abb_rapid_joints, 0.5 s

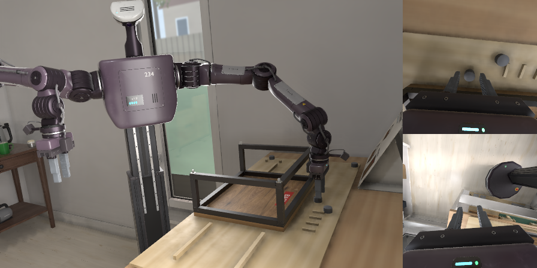R joints 129 66 -128 118 -81 12 80, 411 -311 274, 0 0 -100, -85 52 0, 34. L joints 82 62 -121 58 -54 16 -48, 461 560 48, 0 0 -100, 65 -76 0, 46. Torso joints 857. Base. Camera 1460 -205 564, -93 30 -21, 33 94 -9
T_ROB_R: MoveAbsJ [129.2,65.9,-128.2,118.3,-81.2,12.2,79.7], vmax, fine, tool0;
T_ROB_R: g_MoveTo 33.7;
T_ROB_L: MoveAbsJ [81.5,62.1,-120.7,57.6,-54.3,15.9,-47.9], vmax, fine, tool0;
T_ROB_L: g_MoveTo 46.3;
Set_torso [857.3];
Set_base [0.0,0.0,0.0];

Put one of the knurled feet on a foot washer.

T_ROB_L: MoveAbsJ [77.9,61.4,-120.1,57.6,-51.1,15.3,-46.4], vmax, fine, tool0;
Set_base [0.0,0.1,0.0];
